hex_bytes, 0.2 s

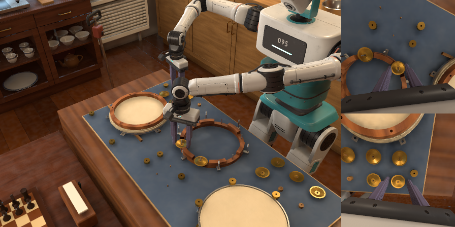R -11 927 1374, 0 100 0, -50 0 87, 64. L -1 917 967, -2 100 0, -92 -2 39, 46. Base. Camera 953, -3 62 78, 100 5 0

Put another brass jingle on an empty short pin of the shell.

800800800800800800A828008008008008008008D0800800800
